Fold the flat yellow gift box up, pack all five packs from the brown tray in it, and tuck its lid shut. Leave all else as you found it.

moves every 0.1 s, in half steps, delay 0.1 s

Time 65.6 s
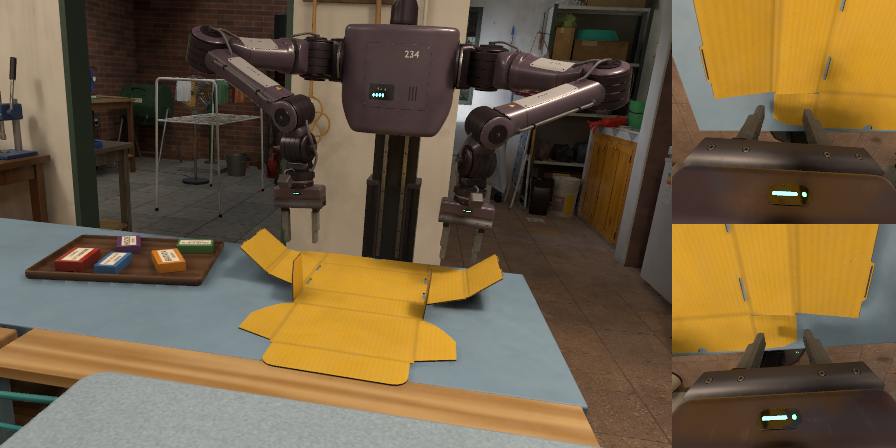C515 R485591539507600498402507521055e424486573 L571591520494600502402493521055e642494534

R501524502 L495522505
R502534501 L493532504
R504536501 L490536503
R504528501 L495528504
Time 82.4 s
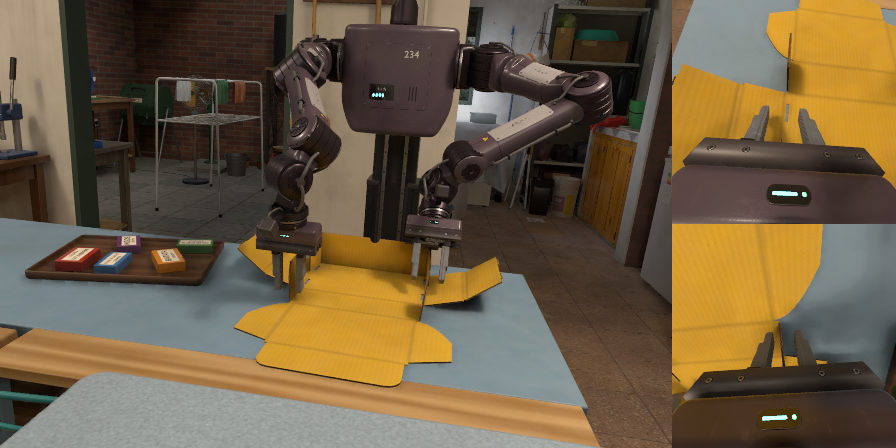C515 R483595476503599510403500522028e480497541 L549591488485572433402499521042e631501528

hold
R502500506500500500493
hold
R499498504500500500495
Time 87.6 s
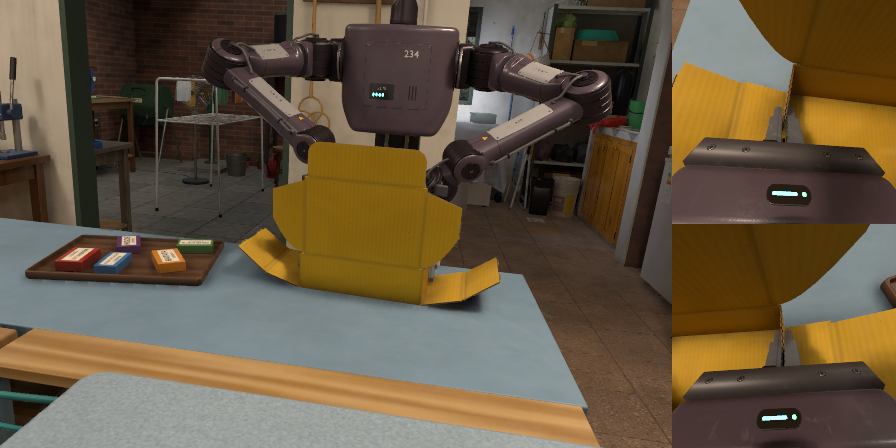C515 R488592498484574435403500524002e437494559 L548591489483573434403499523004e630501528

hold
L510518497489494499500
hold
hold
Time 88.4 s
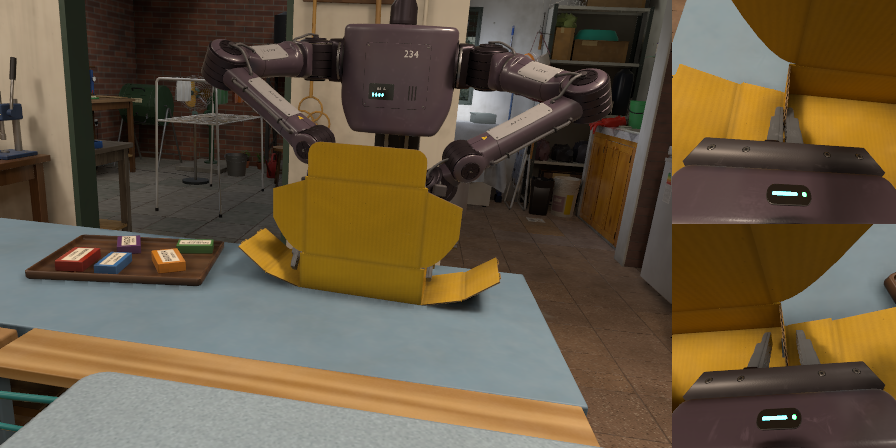C515 R489593498485577438403500524034e437494559 L548591489483573434403499524003e630500528

R505502511498498499500
R505486517499496498500
R505460526503496495500
R501434527507496490466
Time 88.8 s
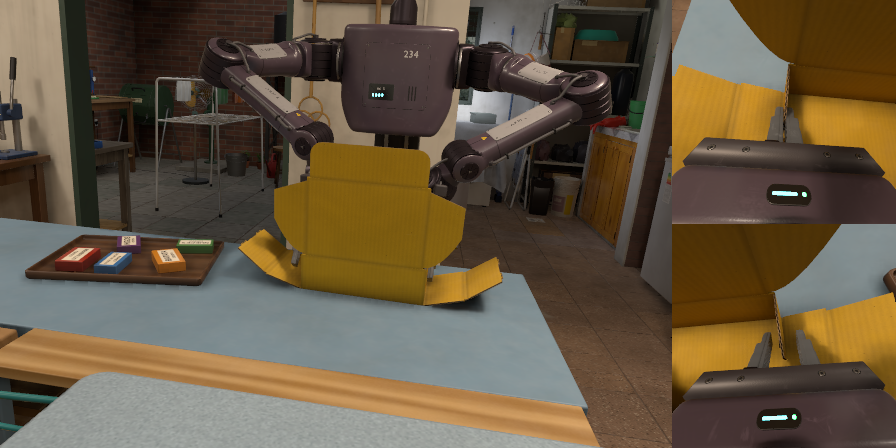C515 R489591501488579439402502522034e435493560 L549591489485573433402499521002e631501528

R492432529514496484500
R476444532515494481500
R452464530516492477500
R433482527515490471500
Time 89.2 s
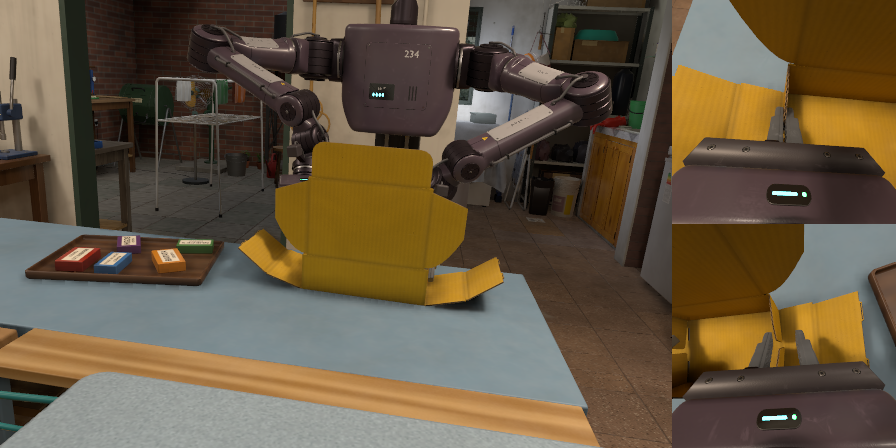C515 R485577508501585447403512519025e425485572 L549591489485573433402499521002e631501528

R418496527514486467500
R412502527513486465500
R411508525513488465500
R417514523513488465500
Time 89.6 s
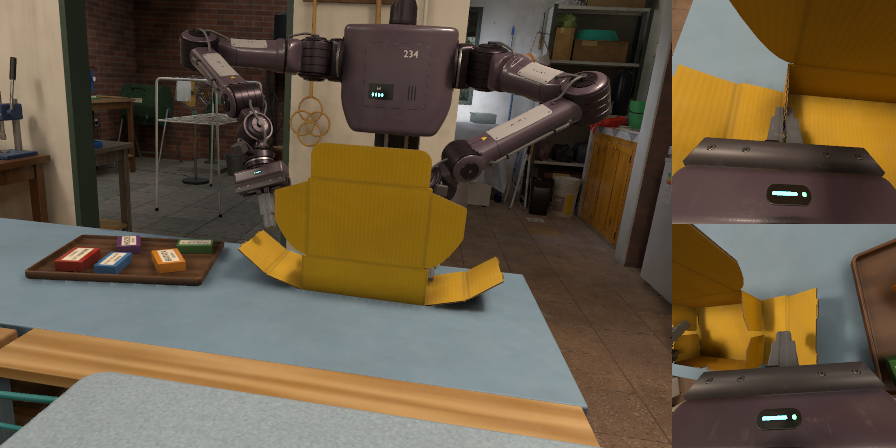C515 R467576514527586457407535512000e412485599 L549591489485573433402499521002e631501528

R429528520512488468500
R442540514510490468500
R465548508508492475500
R487550504504496484500
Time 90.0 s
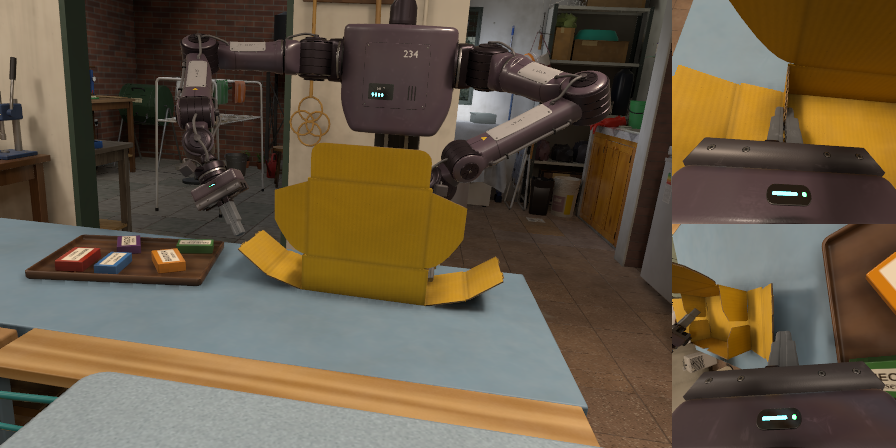C515 R451584518550580466418556509000e411488607 L549591489485573433402499521002e631501528

R502540501502498491500e504510470
R510526499e504506476
Re503502489
R504502501
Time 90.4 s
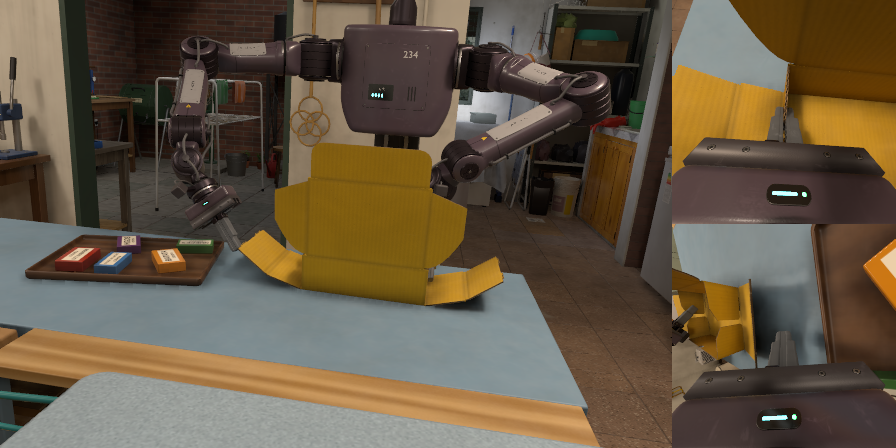C515 R451591518556577468421561508000e412490602 L549591489485573433402499521002e631502528

hold
hold
R502500499
hold
R518492484500498500500
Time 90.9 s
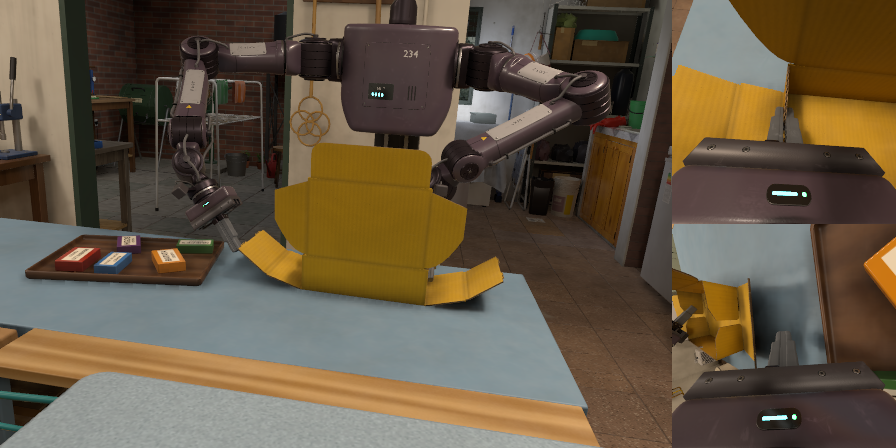C515 R451591518556577468421561508000e412490602 L549591489485573433402500521002e631501528

R548476457499492496500
R563462451499490496500
R562454468498494499500
R556450486494498502500
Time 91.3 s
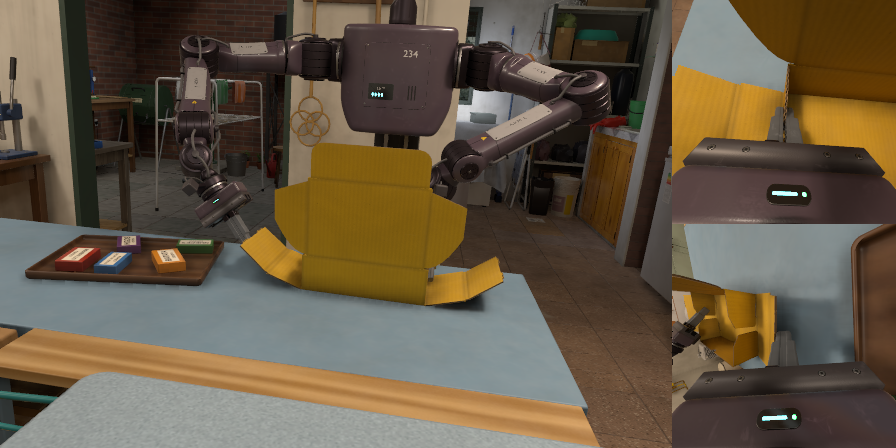C515 R461586510559575470422562503000e413490595 L549591489485573433402500521002e631501528

R552450492492500500500
R557452488492500500500
R567458485492500502500e503488487
R573466486490500503540
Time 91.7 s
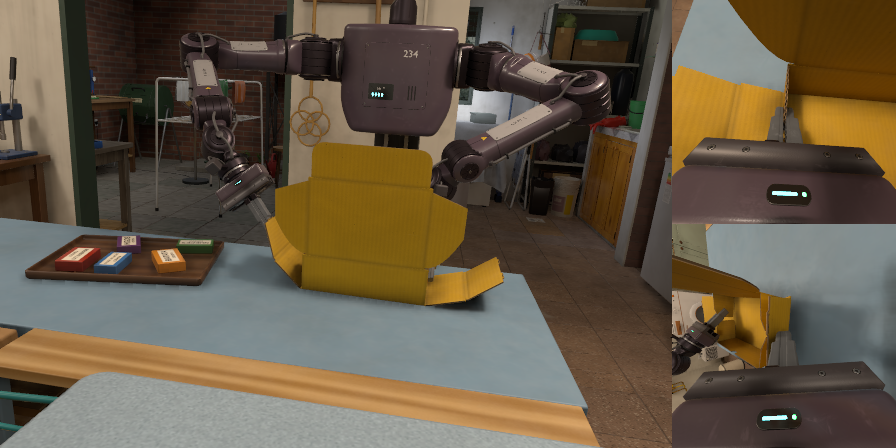C515 R473575507558574466421562500000e413488596 L549591489485573433402500521002e631501528

R575474485488500501540
R558494484488500501540
R529522484488498503540
R515536485488498503540
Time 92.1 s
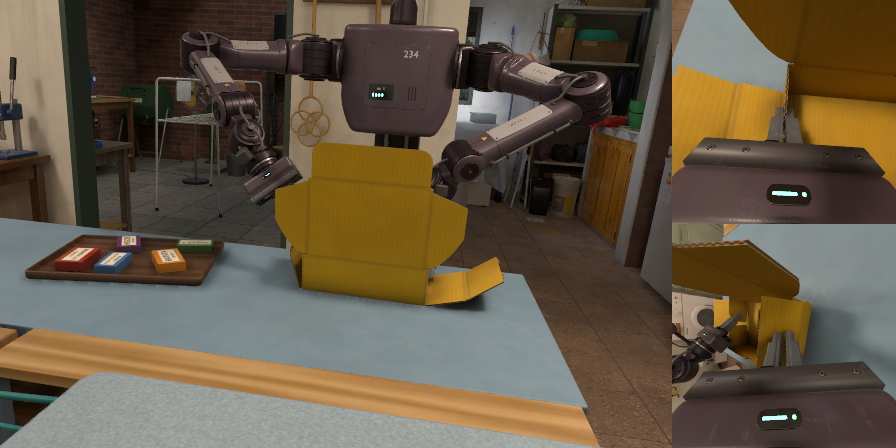C515 R486572504557572460420560494013e414487592 L549591489485573433402499520002e631502528

R521532486486500502540
R526528489484502502527
R527526492483500505500
R528532504485500504500
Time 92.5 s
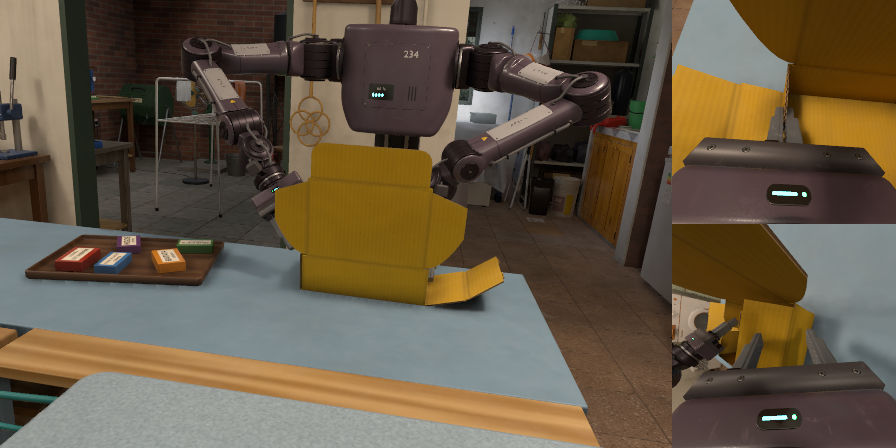C515 R490578501555568452419557488062e416491589 L549591489485573433402499520002e631502528

R529538521490500503500
R526540526497500505500e508514485
R516534514500502508500
R508528500503504512460
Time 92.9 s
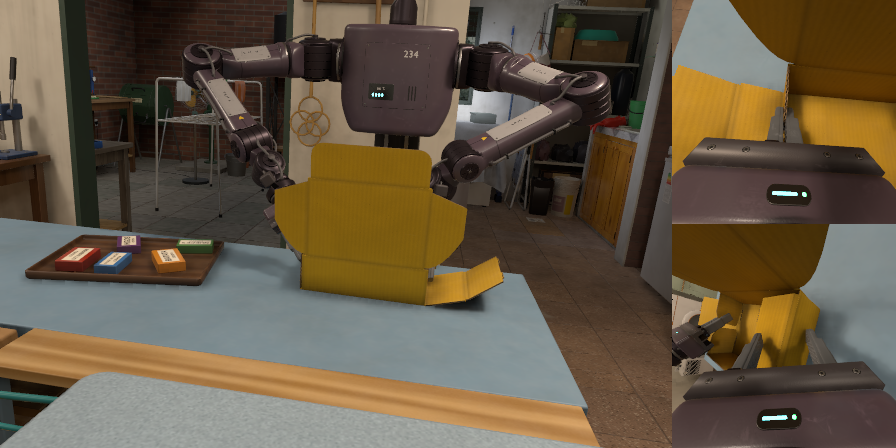C515 R495585503553566447417554485062e417495587 L549591489485573433402500521002e631501528

R505524495509510518460
R500520492511514524460
R493518491510516528460
R498516492511516530490
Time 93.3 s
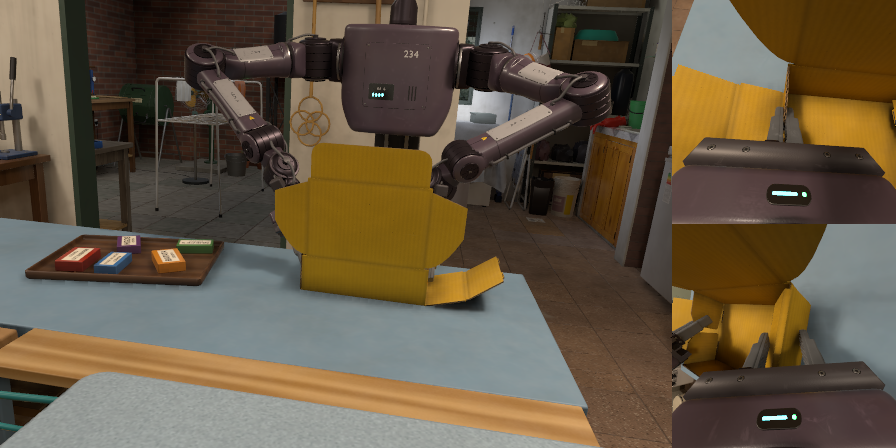C515 R494590502538576447409542495036e419496581 L549591489486573433402499520002e631502528

R500516494513516530490
R496516495510516528490
R493516496508516529490
R487508497506516529470
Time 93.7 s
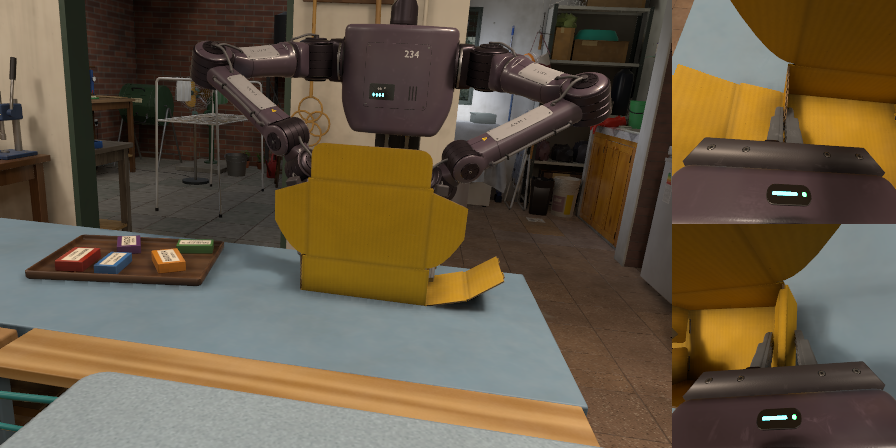C515 R493593501512586450402520510025e426495570 L549591489485573433402498520002e631502529

R487506497506514527500e546496450
R485506498504512522500
R485508498503508518500
R485508500 L503518503
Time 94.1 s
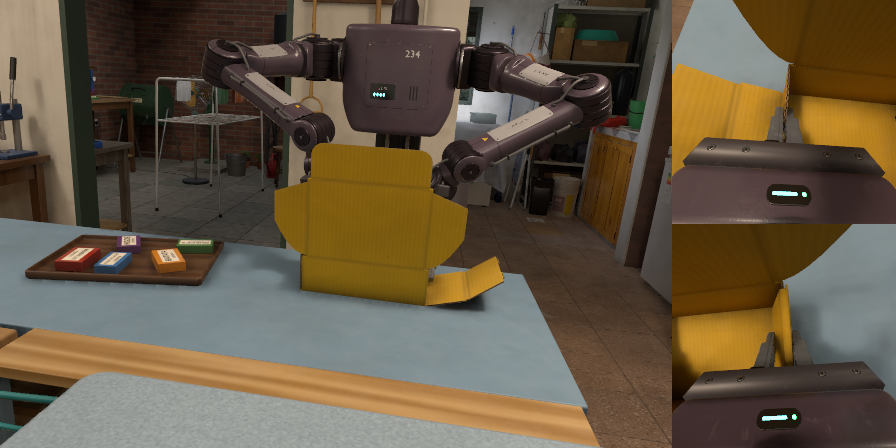C515 R492592501494588453402504520023e435494561 L549591488485572433402497519003e631502529

hold
R485508500502504508500
hold
hold
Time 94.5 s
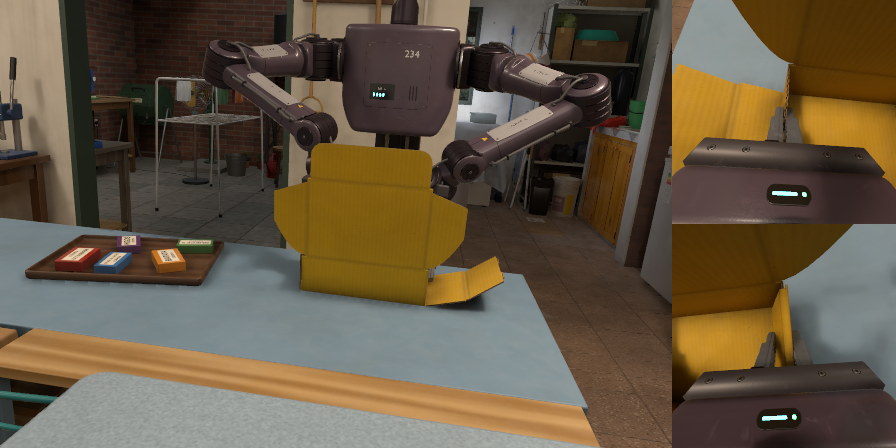C515 R492592501493588453402503520022e436494560 L549591488485572433402498519003e630502528

hold
hold
hold
hold
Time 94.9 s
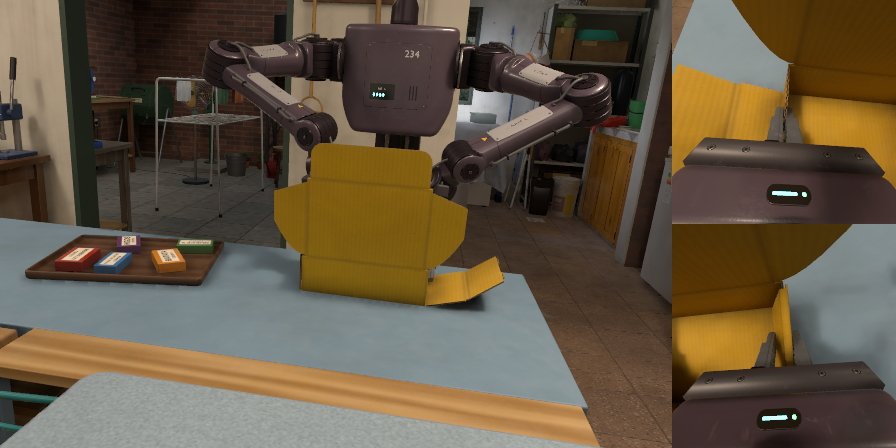C515 R492592501493588453402503520022e436494560 L549591488485572433402498519003e630502528

hold
R485504500502502508510
R485502500502502508509
hold
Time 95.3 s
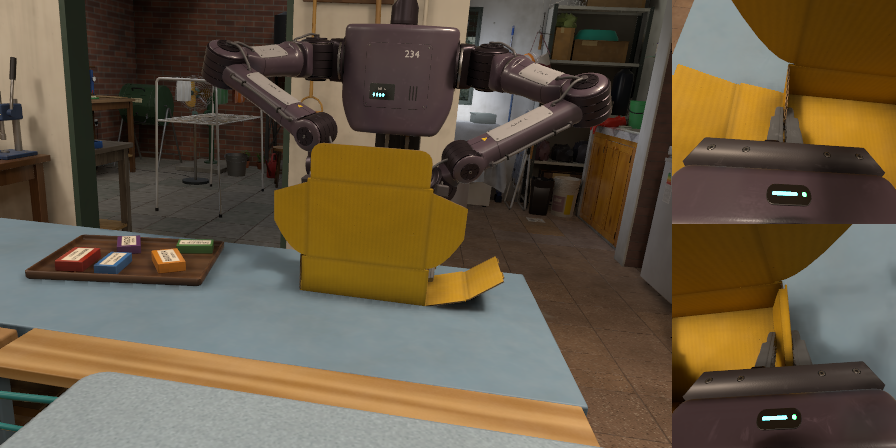C515 R492592501493588453402503520020e436494560 L549591488485572433402498519003e630502528

R487502499
R494500500502502506500
R490498501500504506500
R486496502500504506500
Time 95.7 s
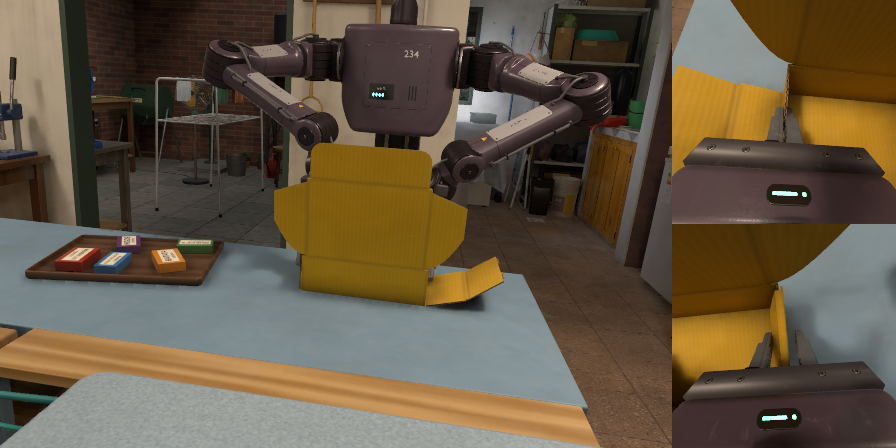C515 R491592501490588454402500521031e436494559 L549591488485572433402499520002e630502528

R482496503502504506500
R478496502502504508500
R473498501
R473498501500502506500
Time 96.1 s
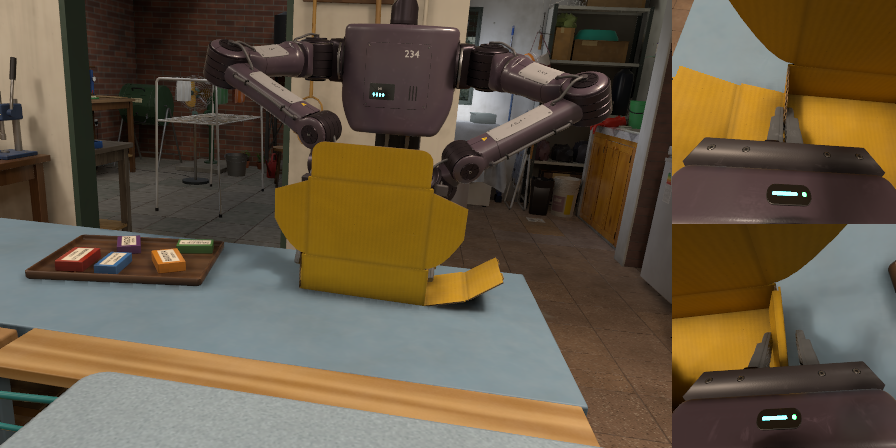C515 R490592502487589455403497523033e437494559 L549591488485572433402499520002e630501528

R473498501
hold
hold
hold
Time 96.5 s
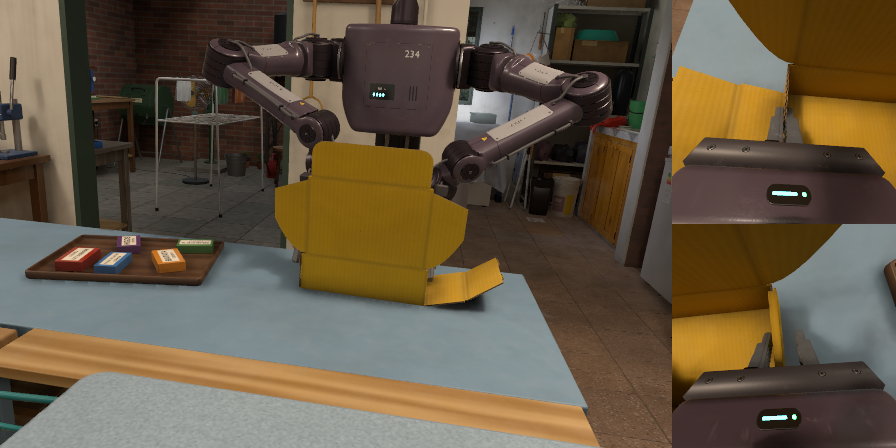C515 R489591502487588455403497522033e436494559 L549591488485572433402499521002e630501528

R485500498500502506467
R487500499
R493500498499502502500
R499500496500502500500
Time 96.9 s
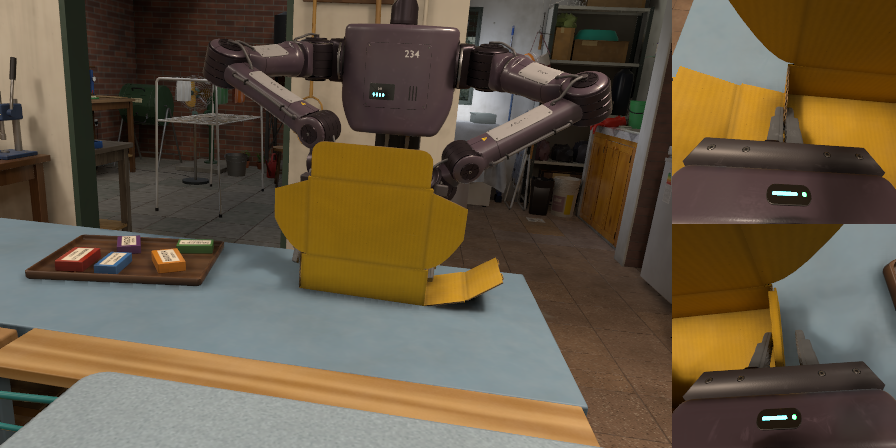C515 R490591502487588455403497522022e437494559 L549591488485572433402499521002e630501528

R497500497500500500500
R497500497
R497500497498500499500
R499498496
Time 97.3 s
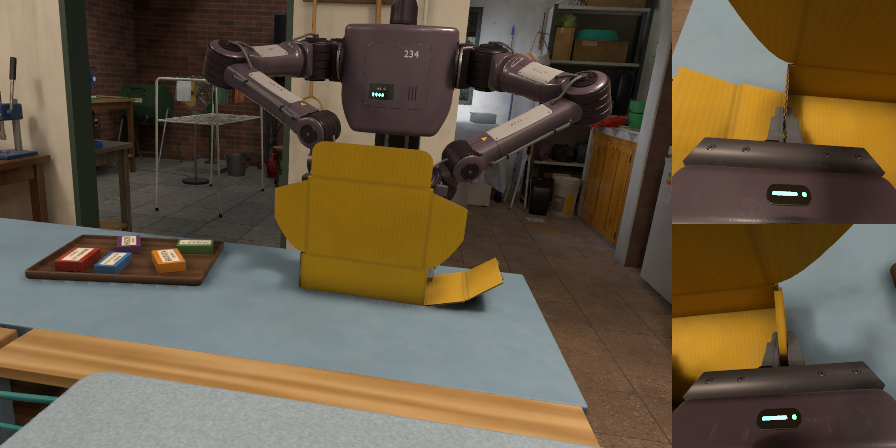C515 R490592502489588455402499521009e437494559 L549591488485572433402499521002e630501528

hold
hold
hold
R499516498498500499507
R499532498
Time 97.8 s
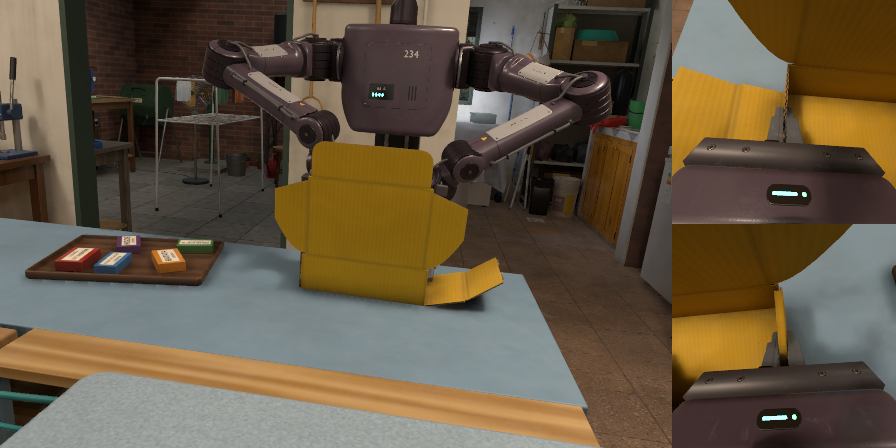C515 R491592501489588455402499521009e437494559 L549591488485572433402499520002e630501528

R500532500500502500500
R498538501501502502507
R498540501
R500526500500502500500
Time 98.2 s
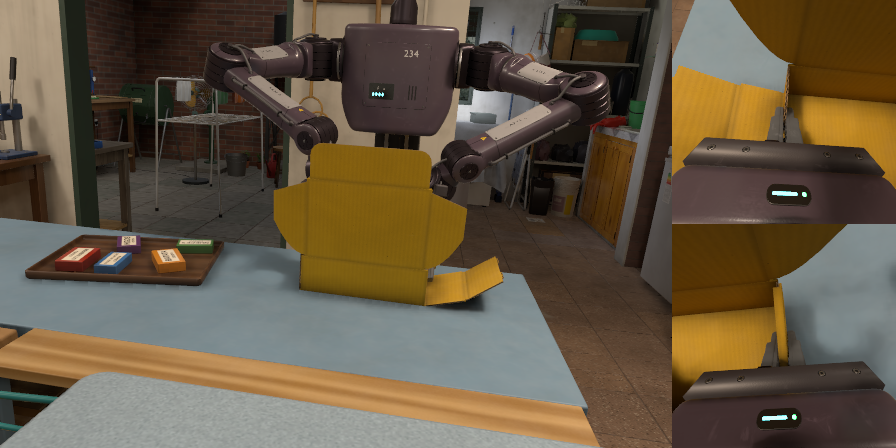C515 R490596501490588454402499520010e437496559 L549591488486572432402499520002e630502528

R499526498
R499528498
hold
hold
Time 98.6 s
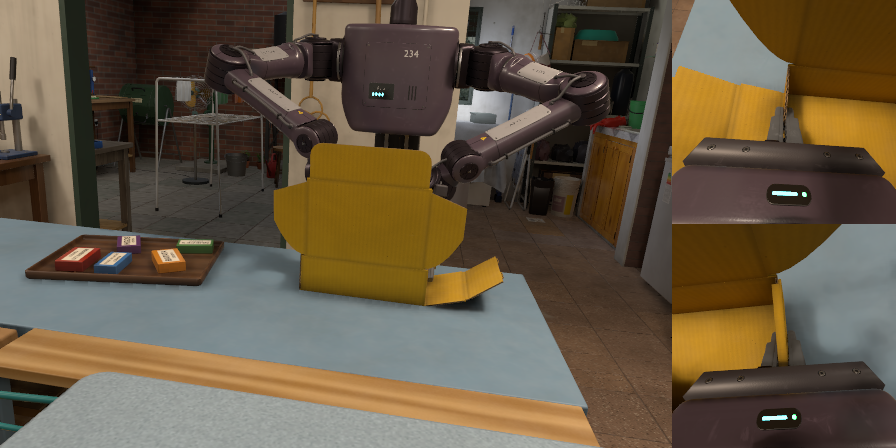C515 R491597501490589456402500521010e438497559 L549591488486572432402499520002e630502528

hold
L501508502496502499500
L501498502500500500532
L499496502
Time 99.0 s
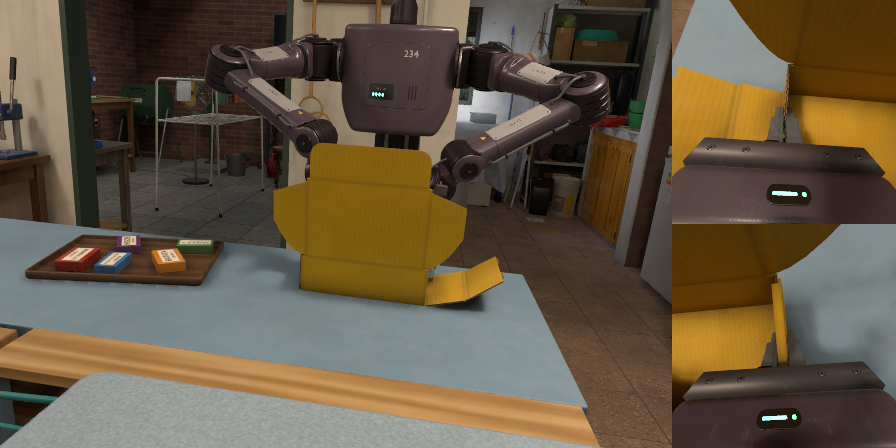C515 R491597501490590457402500521010e438497559 L549591488486573433402500520002e630502528

hold
L498496501
hold
R499524496
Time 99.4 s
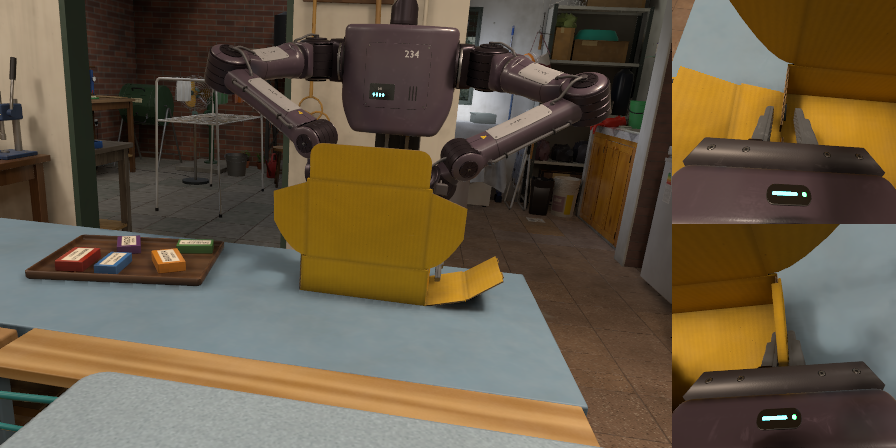C515 R491597501491590457402500520010e437497559 L549591489486573433402499520035e630502528

L500498500500500500500
L502488501504502501500
L502476501511504501500
L505456503519506503500
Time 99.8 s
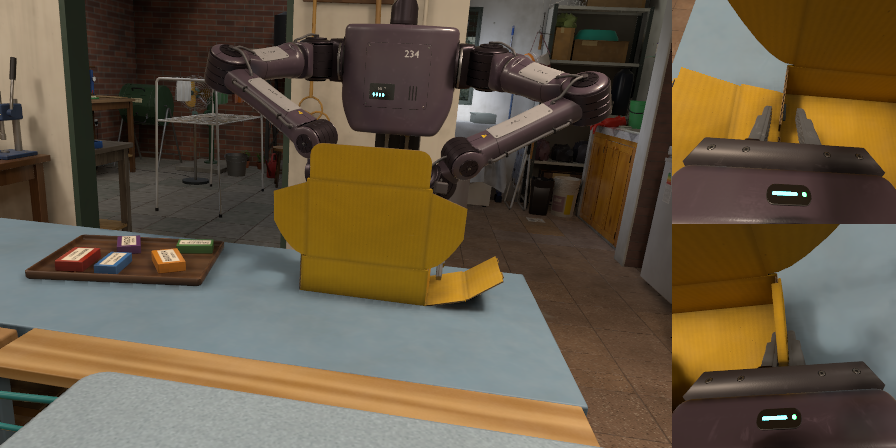C515 R491597501491590457402500520009e437497559 L549589489485573434402499521034e631501529

L510442506526510505466
L528448503529510508500
L545460498529512513500
L564478492528512519500
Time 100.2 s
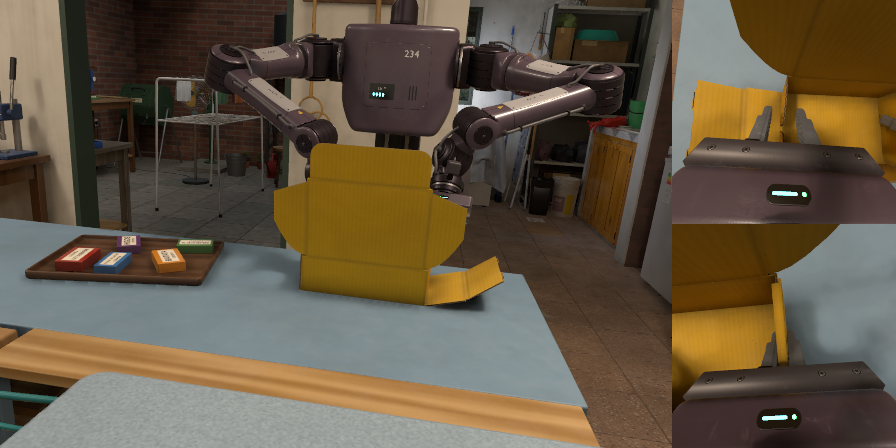C515 R491597501491590457402500520010e437497559 L552579490478583448404491526034e639496533

L577492487527512522500
L582498483525512522500
L583502485525514524500
L581508485525512524500
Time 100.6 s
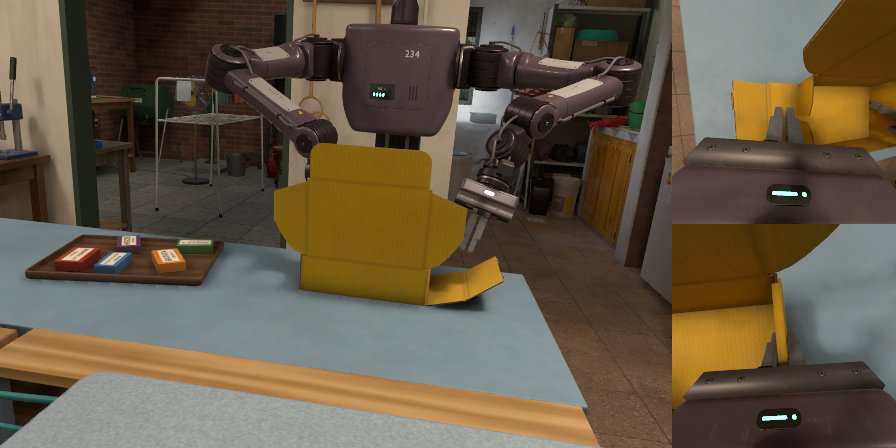C515 R491597501491590457402500520010e437497559 L568575487462587469409472531000e654492546

L577516487525512524500
L565528488524510525500
L551538490519508524500
L529546494515506517500
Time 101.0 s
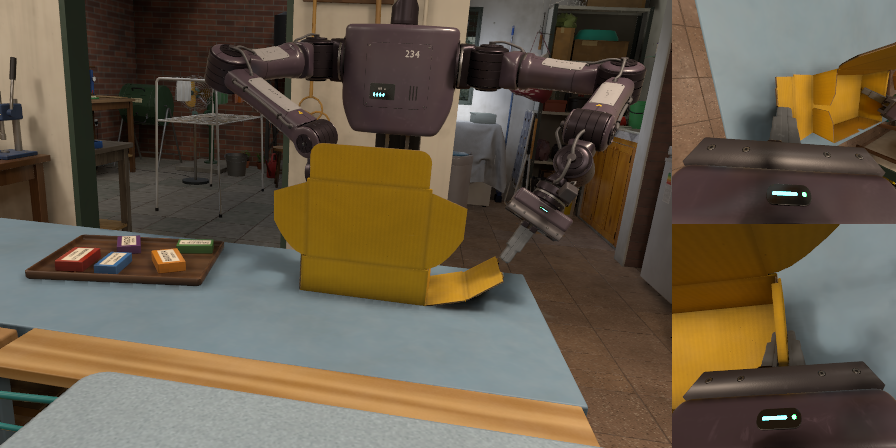C515 R491597501491590457402500520009e437497559 L585579484444582489419450531000e658492552

L510548497510504512500
L496538499
L492524502
L492510502
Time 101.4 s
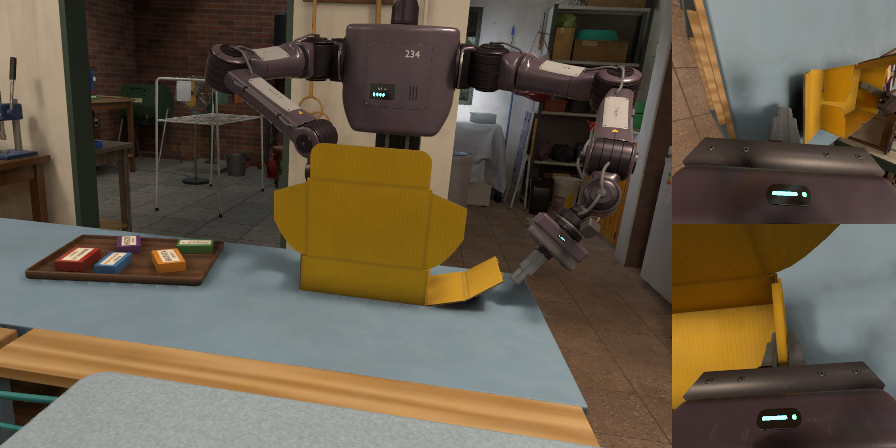C515 R491597501491590457402499520009e437497559 L589588483436577497426440529000e655496548

L496504501
hold
L498500499
hold
hold
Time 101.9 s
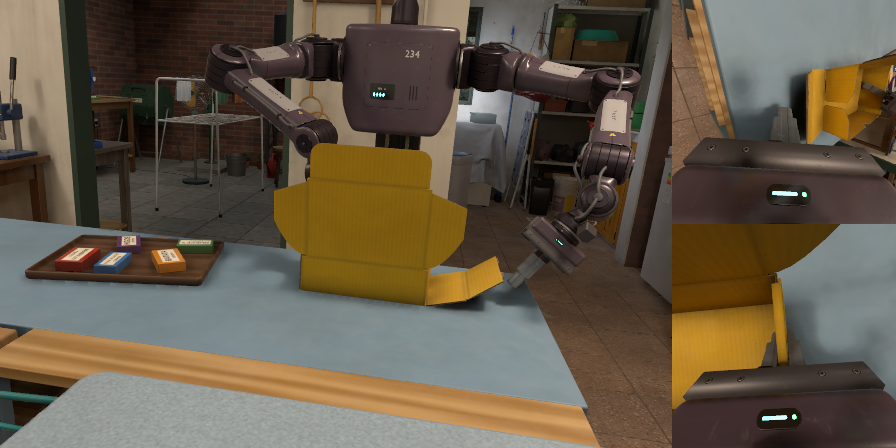C515 R491597501491590457402499520009e437497559 L588590483436577497426440529000e655497548

L497500497
hold
hold
hold
L472492504503500503500e495496491
